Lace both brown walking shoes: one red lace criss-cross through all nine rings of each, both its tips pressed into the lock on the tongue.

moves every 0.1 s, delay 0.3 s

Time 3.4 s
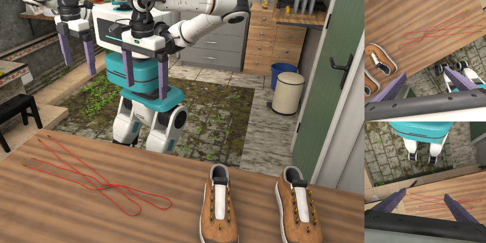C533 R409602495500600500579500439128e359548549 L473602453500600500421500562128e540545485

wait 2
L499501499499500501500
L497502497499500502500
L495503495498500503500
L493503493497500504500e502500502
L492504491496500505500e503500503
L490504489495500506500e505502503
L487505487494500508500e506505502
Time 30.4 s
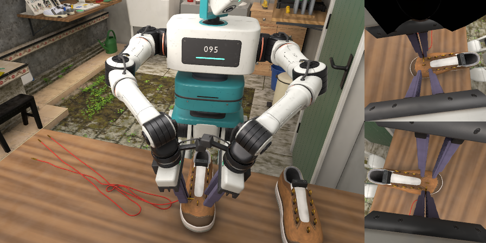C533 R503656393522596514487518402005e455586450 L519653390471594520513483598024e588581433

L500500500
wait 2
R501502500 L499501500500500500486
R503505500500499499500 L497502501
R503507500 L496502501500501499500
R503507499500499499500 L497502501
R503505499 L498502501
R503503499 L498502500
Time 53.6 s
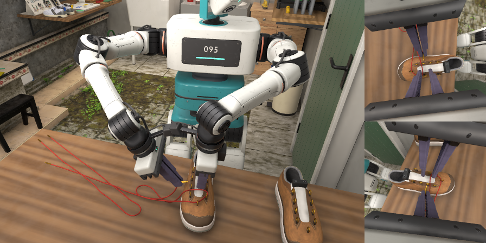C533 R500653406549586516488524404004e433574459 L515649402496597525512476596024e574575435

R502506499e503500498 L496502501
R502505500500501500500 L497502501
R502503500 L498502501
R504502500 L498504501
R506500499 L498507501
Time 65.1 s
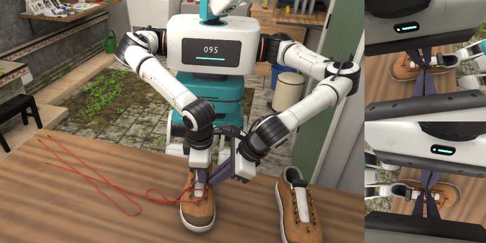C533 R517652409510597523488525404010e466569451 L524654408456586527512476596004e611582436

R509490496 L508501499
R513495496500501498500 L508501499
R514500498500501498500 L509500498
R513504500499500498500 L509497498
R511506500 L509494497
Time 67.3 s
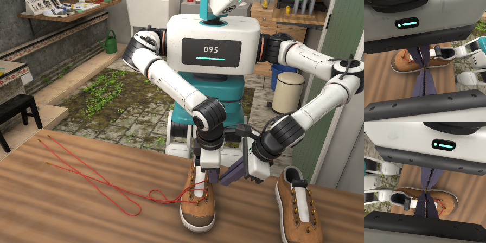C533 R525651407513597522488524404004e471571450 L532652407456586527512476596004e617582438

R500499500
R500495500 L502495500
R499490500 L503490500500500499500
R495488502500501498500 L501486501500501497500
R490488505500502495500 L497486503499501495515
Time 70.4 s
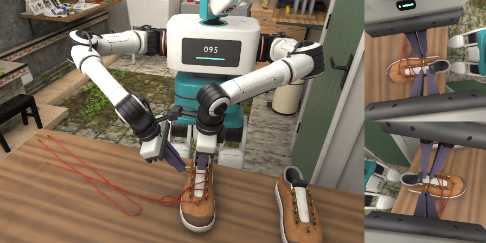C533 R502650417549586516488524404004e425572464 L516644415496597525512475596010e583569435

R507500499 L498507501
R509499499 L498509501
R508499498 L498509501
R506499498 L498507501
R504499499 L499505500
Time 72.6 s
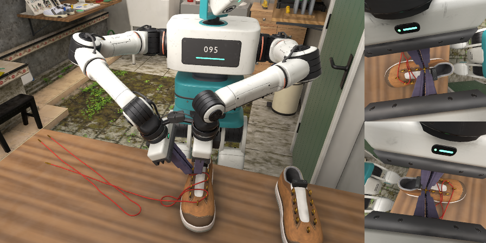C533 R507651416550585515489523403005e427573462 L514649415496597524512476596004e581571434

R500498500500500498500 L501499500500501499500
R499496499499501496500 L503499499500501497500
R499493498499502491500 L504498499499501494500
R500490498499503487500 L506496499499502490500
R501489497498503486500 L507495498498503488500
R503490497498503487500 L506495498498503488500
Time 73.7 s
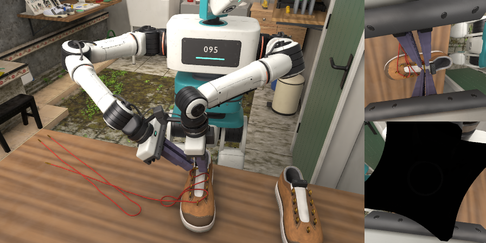C533 R508644415572568508489523403010e417581469 L518647414517596522512476596004e570569437

R504498498498503489500e493515508 L503498499502497512500
R509501499499502491500e498512503 L502497499502497514500
R514504499500501495500 L502497499502496514500
R515505500 L501498499502497511500
R510505500 L501499500502498506500
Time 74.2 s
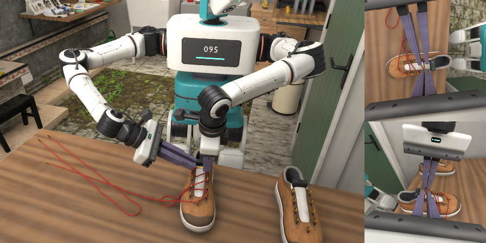C533 R511642414585552501487523404010e412589473 L520646414499597524513476596004e584568435

R504505501
R500504501 L499500500500500500500
hold
R500501500
hold
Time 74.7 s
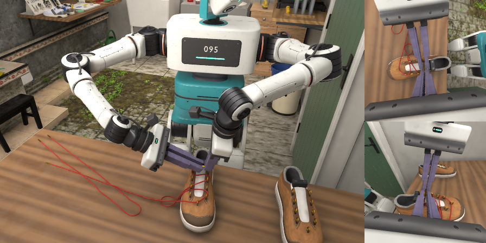C533 R516645414587550501488524404010e414592472 L521645413485595526512476596004e595570434

R500500500500500500491
hold
hold
hold
hold
hold
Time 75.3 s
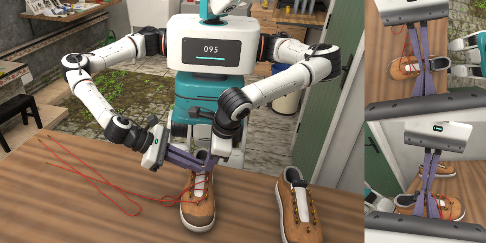C533 R516645414587550501488524404004e414592472 L521645413485595526512476596004e594570434

hold
hold
L501500500500500500510
L501500500500500500506
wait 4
R500499500 L502496499
R500495501 L507490498499500500500
R500487502 L514486492497500500500
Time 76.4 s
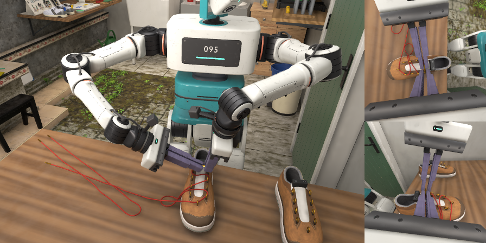C533 R516645414587550501488524404004e414592472 L521645413485595526512476596009e595570434

R499478503 L522485483494501499500
R498470504 L527487475491501499515
R497464504 L528491471490500500500
R497460505 L527493471490500500500
R496458506e495478507 L524494473490501499500e514491506
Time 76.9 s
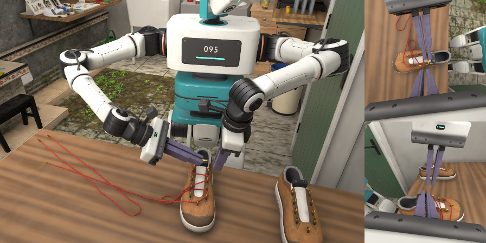C533 R515638415587550501487524404004e413590473 L528639408486597520513482598009e599567436

R495457505e495478508 L519495479492501499500
R495457505e497481506 L513497487495500500500
R496457504e498482506 L507499493497500500500
R496457503e500482504
R496457501e502483502
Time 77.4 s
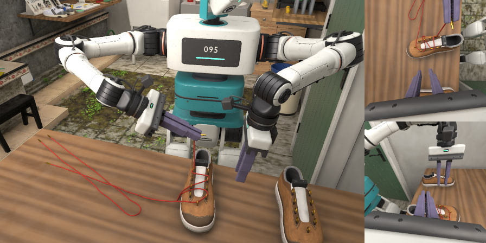C533 R513617418587550501487523404004e410579477 L541635395486599503513498599024e608563439

R496457499e503484501
R497458498e505483500
R498457498 L500500500
R498460498
R498464498
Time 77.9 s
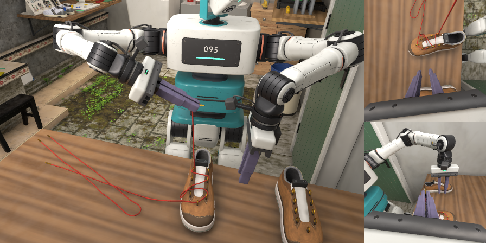C533 R511593418587550501488524404004e410569479 L542635393486599502513500599024e610563439

R498472499
R499482499
R495494499
R488507500499499501500
R473522503498498503500
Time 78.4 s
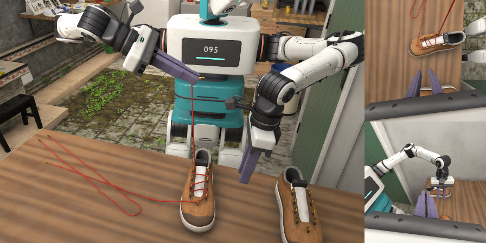C533 R510575417587550501488524404004e413562478 L542635393486599502513500599024e610563439

R456535507498497504500e481513518
R444541510498497506500
R439542512497496507500
R442544512496494509500
R449546511495493512500
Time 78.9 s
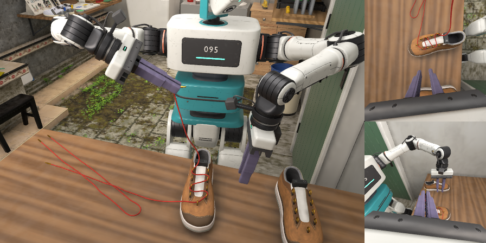C533 R495585419585553502490520403004e409565483 L542635393486599502513500599024e610563439

R460549509494491516500e495503509
R471552505492489519500
R487550501490487522500
R504545497488486524500
R520536494488485526500
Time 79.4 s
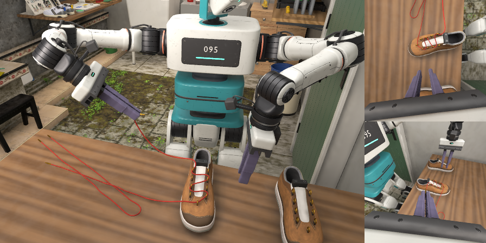C533 R468610425571570506499509400004e401572493 L542635393486599502513500599024e610563439

R533526492488486525500
R544517490488486524500e535475463
R552510489488486523500e548470459
R554506490487486523500e558469460
R550505492487486523500
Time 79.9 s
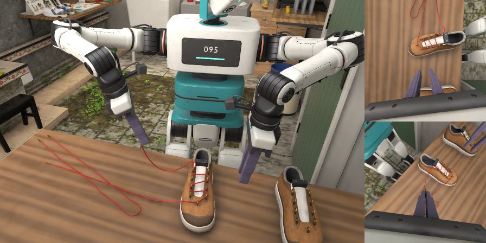C533 R477630422532595502526493404004e408568483 L542635393486599502513500599024e609563439

R542505496488486523500
R534505499488485524500
R527506502488485524500
R520507504488486523500
R515507505490488519500
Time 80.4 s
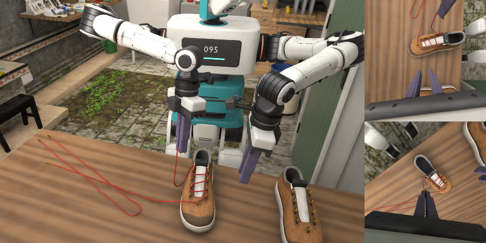C533 R502633418489598482555491417004e439553463 L542635393486599502513500599024e609563439

R512507505492491515500
R508508505495494509500
R504507504
R501504502
R501502500501500500500
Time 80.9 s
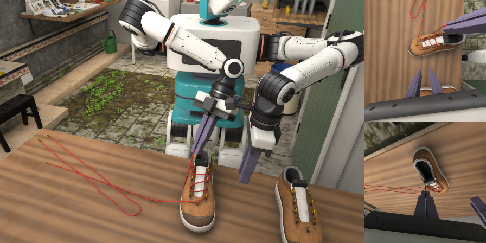C533 R512637420462583459573500432004e469548459 L542635393486599502513500599024e609563439

hold
R500500500
hold
hold
hold
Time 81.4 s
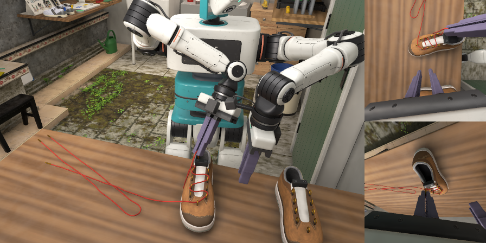C533 R513639421462582458574501433004e472549459 L542635393486599502513500599024e610563439

hold
R500502501498501502500
R500504501497501504500
R500505500498501503500
R500506500
R500506500
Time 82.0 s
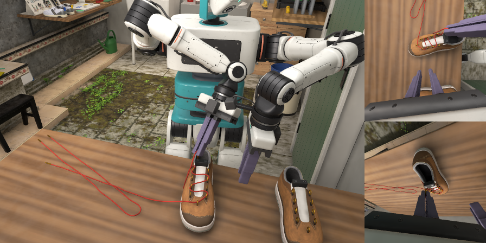C533 R513639421460581457574501432004e473549459 L542635393486599502513500599024e610563439

R500506500
R500507500
R500509500
R500510500
R500510500
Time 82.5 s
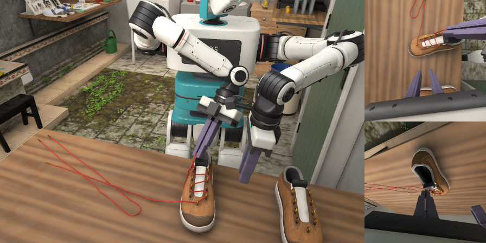C533 R513641421458579456573501432004e476550458 L542635394486599501513500599024e610563439

hold
hold
R500504500
R500502500
R500500500
R500498500
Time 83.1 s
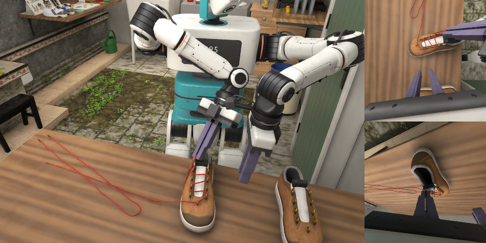C533 R513643421458579456573501432004e477551458 L542635394486599501513500599024e610563439

hold
hold
hold
hold
hold
R500500501
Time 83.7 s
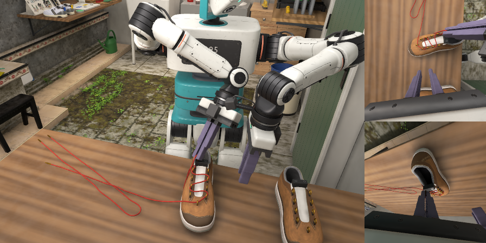C533 R513643421458580457573501432004e476551458 L542635393486599502513500599024e610563439

R500501501499500500510
R500501500500500500506
R500500500
hold
hold
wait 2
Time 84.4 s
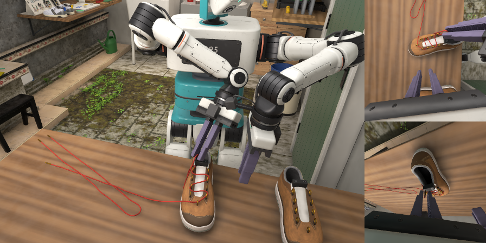C533 R513643421459580457573501432014e476551458 L542635393486599502513500599024e610563439

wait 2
R503495503
R505489506
R507482507e505488507
R507476507
R504475504
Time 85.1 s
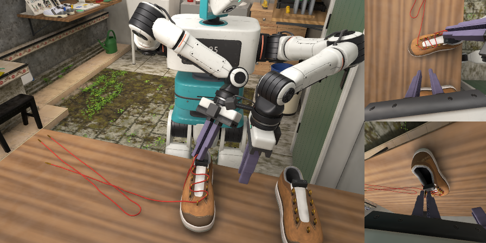C533 R513642422458580457573501432010e476550458 L542635393486599502513500599024e610563439

R501478502500501500500
R495483502500505500500
R487488505501512499500
R475490509502523498500
R464491513502532496500
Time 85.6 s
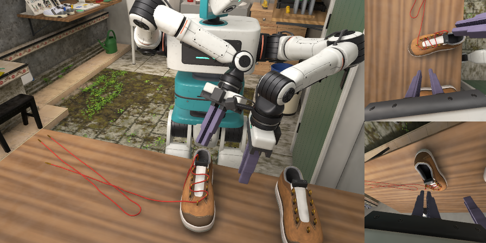C533 R516630425458580457573501432010e476544462 L542635393486599502513500599024e610563439

R456493516502538495500
R453495517502542495500
R452497517501544495500e463500504
R452498517500544494511e458498509
R452499518499543494500
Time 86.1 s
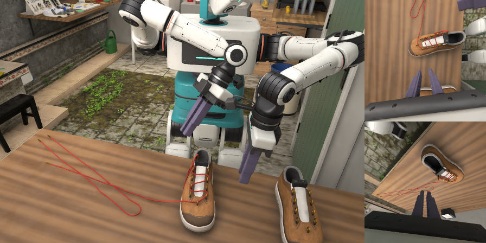C533 R500625430449584481535500406010e467542462 L542635393486599502513500599024e610563439

R452500518498543495500
R452501518498543496500
R453501518497543496500
R452502518495543496500e449503536
R452503518495543497500e450507541
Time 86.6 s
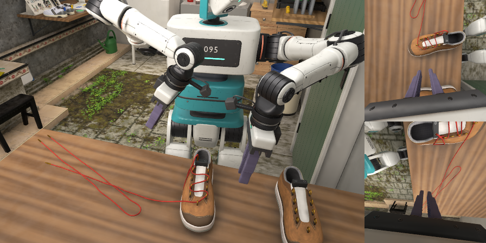C533 R474624439460589521454500411021e442543468 L542635393486599502513500599024e610563439

R453504518495543498500e448520544
R452505517495543499500e449531547
R451505517495543500500e455534551
R452506518495543502500e462539553
R452507518495542503500e470541554
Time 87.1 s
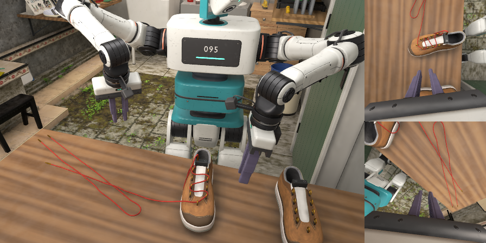C533 R448625449492594533404501473021e413548488 L542635393486599502513500599024e610563439

R452508518495542504500e478544552
R451509517495543505500
R451510517496543505500
R451512517497543506500
R451514518498543507500
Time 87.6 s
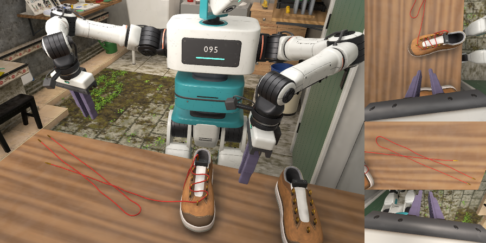C533 R422629459514597520414501552021e393570517 L542635393486599502513500599024e610563439

R451515518499543507500
R451517517500543507500e505520525
R450521517501543507500
R450525518502543508500
R454532516502541507500
